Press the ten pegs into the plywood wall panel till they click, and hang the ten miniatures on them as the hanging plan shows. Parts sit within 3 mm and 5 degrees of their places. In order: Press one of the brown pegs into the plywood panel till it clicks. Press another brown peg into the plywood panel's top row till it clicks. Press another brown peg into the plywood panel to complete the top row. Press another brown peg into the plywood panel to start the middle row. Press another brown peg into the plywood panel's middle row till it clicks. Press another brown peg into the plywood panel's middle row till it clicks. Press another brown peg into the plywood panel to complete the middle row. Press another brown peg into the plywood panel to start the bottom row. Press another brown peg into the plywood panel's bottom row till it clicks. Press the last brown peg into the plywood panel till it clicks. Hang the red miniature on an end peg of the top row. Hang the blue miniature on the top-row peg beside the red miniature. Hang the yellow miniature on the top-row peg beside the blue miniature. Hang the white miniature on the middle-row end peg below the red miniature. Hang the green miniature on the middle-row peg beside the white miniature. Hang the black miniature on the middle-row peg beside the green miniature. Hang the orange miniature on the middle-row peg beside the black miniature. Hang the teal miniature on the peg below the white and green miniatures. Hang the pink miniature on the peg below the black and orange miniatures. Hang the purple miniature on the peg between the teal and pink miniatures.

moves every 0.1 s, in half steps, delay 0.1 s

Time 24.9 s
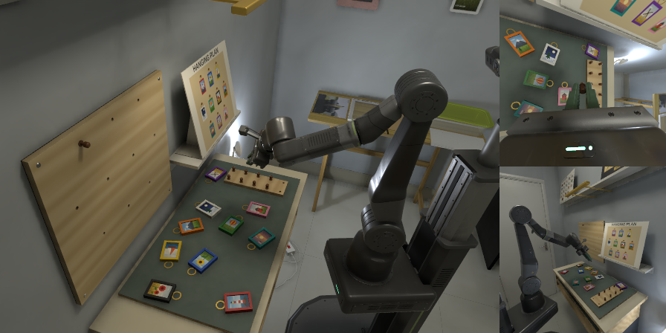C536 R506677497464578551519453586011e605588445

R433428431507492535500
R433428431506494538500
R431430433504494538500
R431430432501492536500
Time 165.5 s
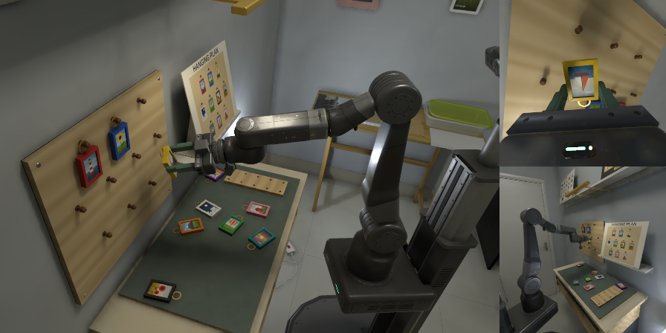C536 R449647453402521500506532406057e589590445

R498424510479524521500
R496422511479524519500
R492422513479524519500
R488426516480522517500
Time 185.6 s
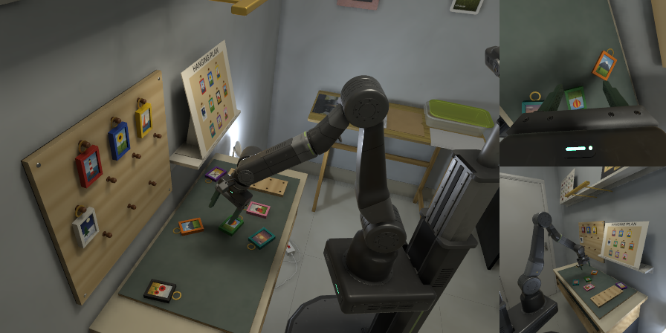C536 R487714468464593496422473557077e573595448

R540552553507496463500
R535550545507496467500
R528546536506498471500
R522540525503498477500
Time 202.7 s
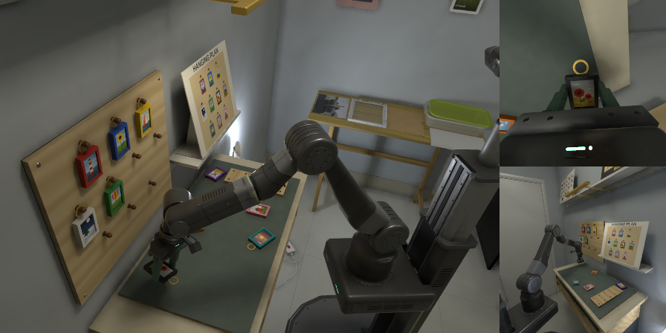C536 R449719412478596482447473420057e541615426

R502464516480530513500
R502464514479530511500
R500466514481532511500
R500466514481532511500
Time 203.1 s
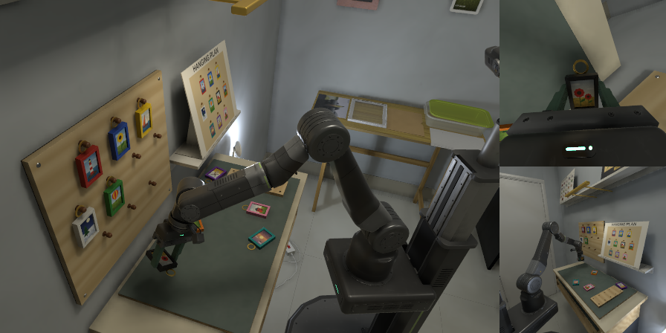C536 R449711415464590475434457439057e548609431

R502466514479530511500
R502466514479530511500
R502468514479530511500
R500468514479530511500
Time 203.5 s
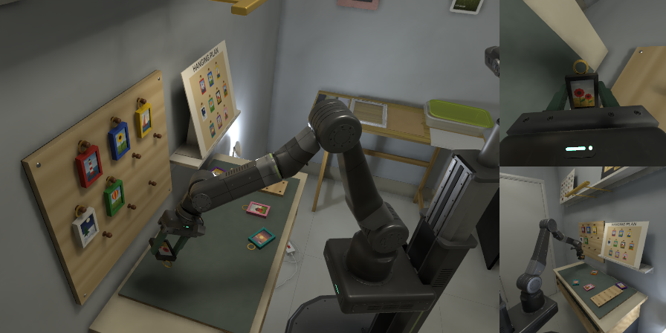C536 R449704418451582472426444463057e554604433

R500468516479528511500
R502468514479528509500
R502468514477528510500
R500470514477530511500
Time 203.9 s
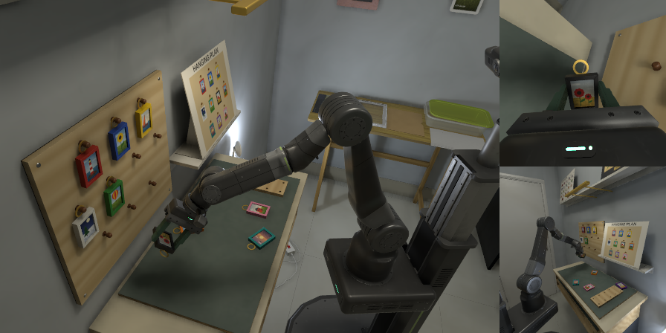C536 R449698421439574471425434489057e560601436

R500470514477530511500
R500468514477528511500
R500468514477528510500
R500468514475528510500
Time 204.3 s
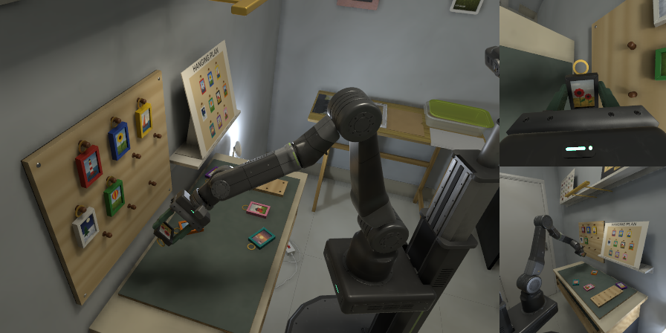C536 R448692424427564474432429516057e565598437

R502470514475526512500
R500468516475526512500
R500468516475526512500
R500468514475526512500
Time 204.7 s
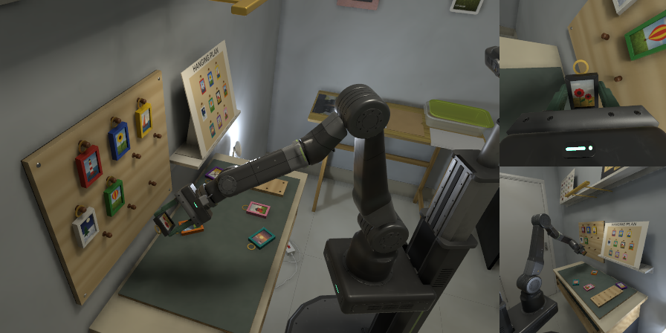C536 R448685427418553478443429542057e569596438

R500468514475526512500
R500468516475526512500
R498468516474526514500
R498466516474524514500
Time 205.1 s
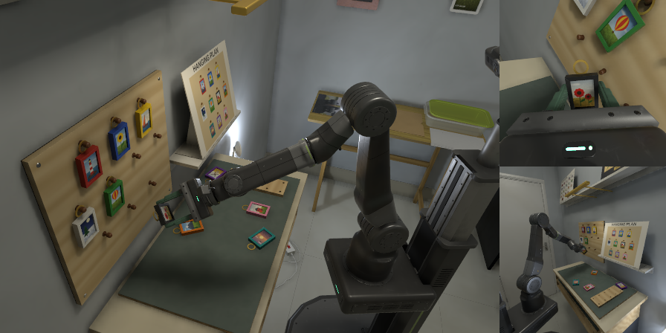C536 R447679431410542486460435564057e573595438

R498468516474524514500
R498466516474524514500
R498466516474522514500
R496466517474522516500
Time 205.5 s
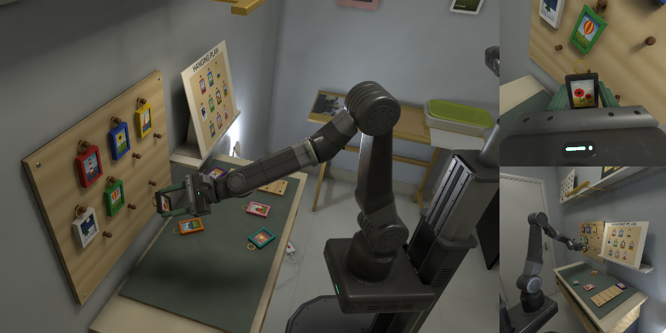C536 R447672434405531496479446582057e575594438

R496466517474522516500
R494466517474522516500
R495466519472522516500
R495466519472522518500
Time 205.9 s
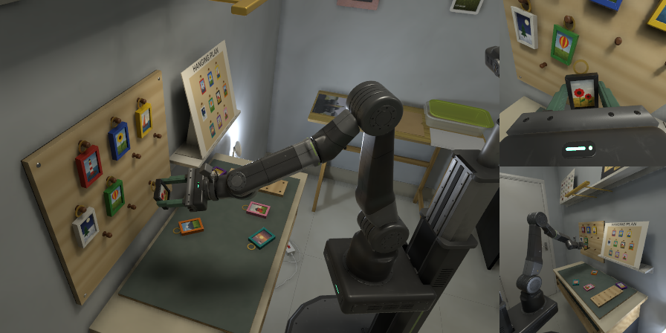C536 R445665438402520506499463593057e576594438

R493464521474520518500
R489464522474520518500
R487466522475520520500
R485470519477518520500
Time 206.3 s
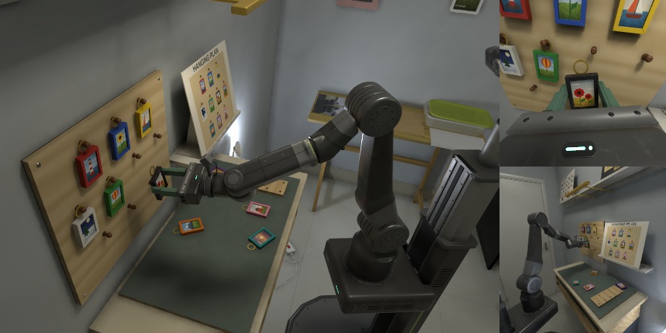C536 R443658442402509519517483597057e575594437

R484474517480516517500
R484482513486512512500
R483490511489508508500
R485494508
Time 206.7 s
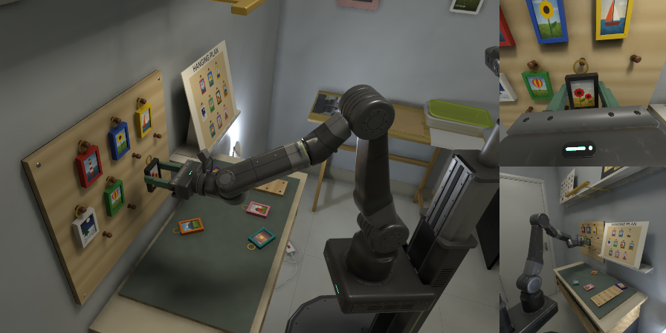C536 R439654446404502528528498596057e571596436

R489498506498502502500
R494498503
hold
hold
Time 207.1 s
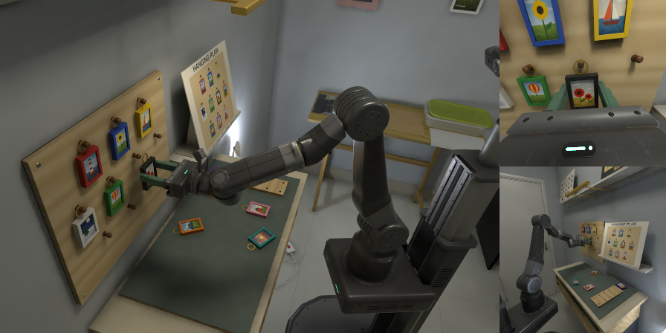C536 R436653447405501530530500595057e568597436

hold
R488498504
R477498508
R473498510
R477498510
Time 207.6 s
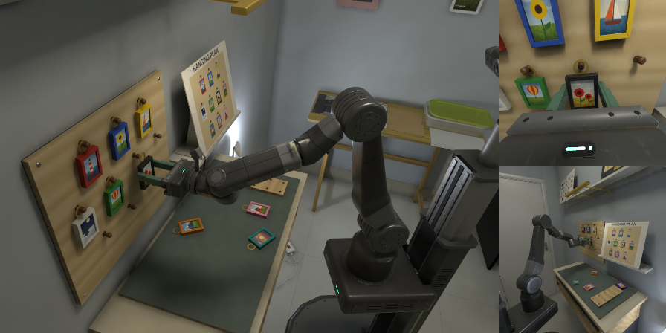C536 R434653447404501530530500596057e567598436

R485500506
R492502503
R498504500
R502506500
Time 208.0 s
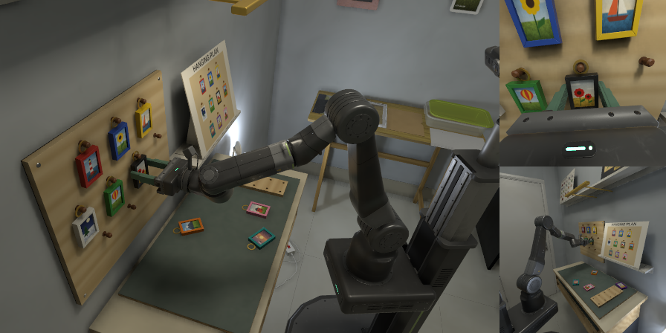C536 R430654449404501530530500596057e563599436

R502504500
R502502500500500500517
hold
hold
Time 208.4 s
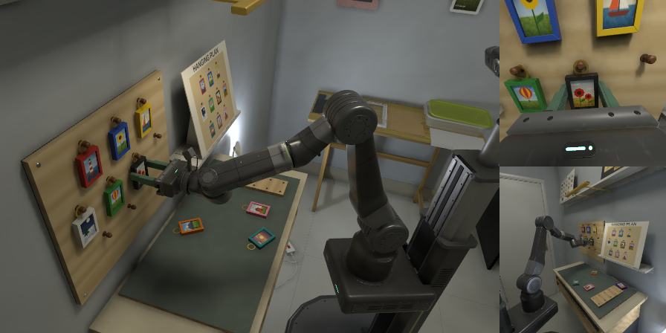C536 R430655449404501530530500596057e563599436

hold
hold
hold
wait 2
R519498495500500500495
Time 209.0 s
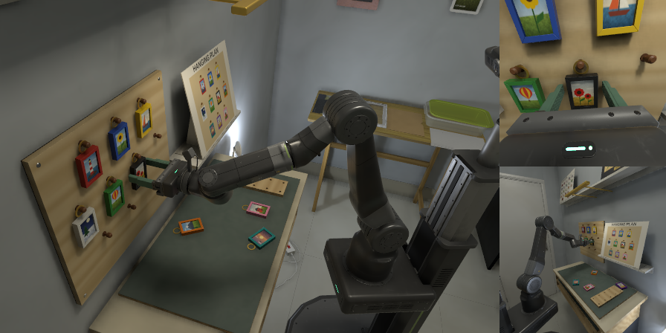C536 R430655449404501530530500596074e563599436

R537500490500498500500
R545510493501492492500
R543522502504484483500
R538538510503478477500
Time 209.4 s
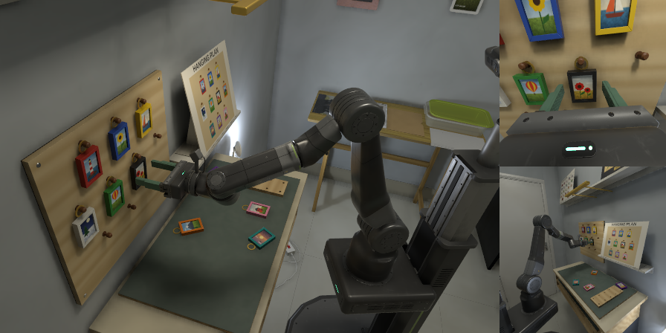C536 R436656447404503527527499596070e567597436

R535548515502476473500
R529554520501476469500
R525554520501478469500
R521552521501478469500
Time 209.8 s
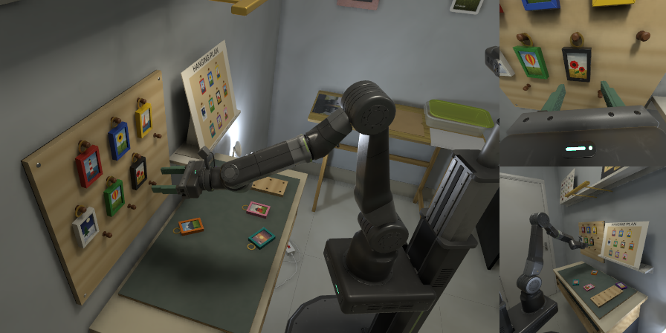C536 R443665450403521511510494599069e573594440

R519552519501480467500
R517552522501482467500
R515550522501482467500
R515550520503484465500
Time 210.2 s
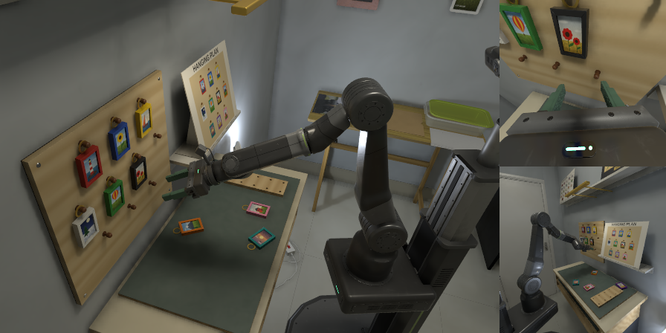C536 R446677454410543497493492599069e573595444

R513548520505486465500
R513548518505486465500
R511546519503488465500
R511546519505488465500
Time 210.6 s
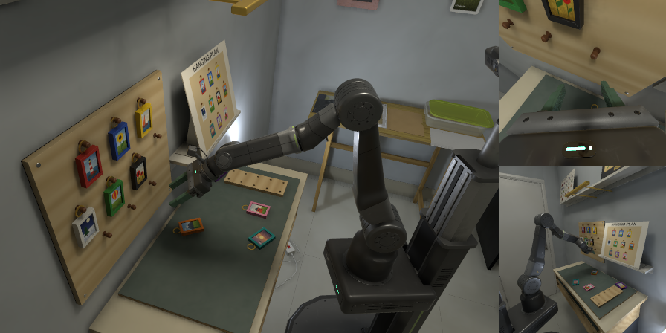C536 R449687458424564489480493598069e568597447

R511546519507490465500
R511546519509492464500
R511546517509492464500
R511544517509494464500
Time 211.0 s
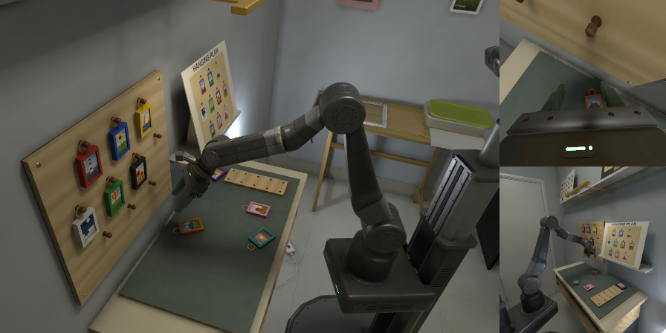C536 R451698462445582487471496596069e560601448

R509546519509494464500
R509548517511496464500
R509550517513496464500
R509550517513496466500
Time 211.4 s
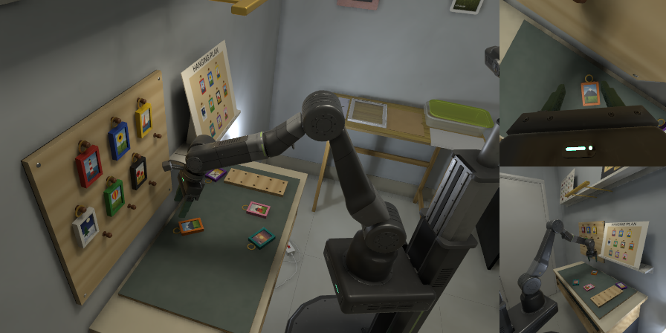C536 R452708467469595491466498594069e549608449

R509554519513498468500
R509560519510500472500
R509564517505502479500
R508560515502502488500
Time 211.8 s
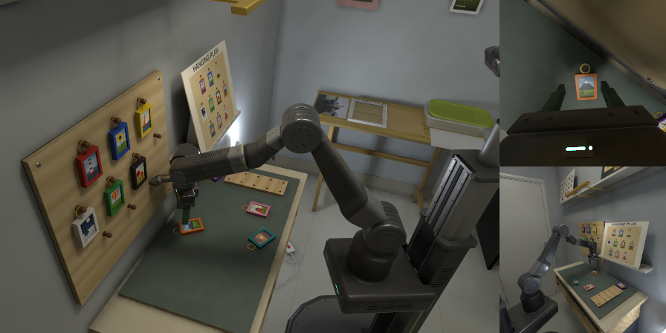C536 R454720470493600499464498593069e537617449

R505548509501502492500
R505530503
R502516500
R502506498
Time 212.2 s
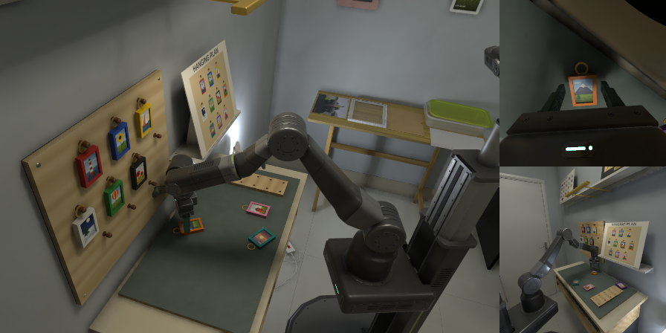C536 R455731473500600500465500594069e531624450

hold
hold
hold
hold
R500512500
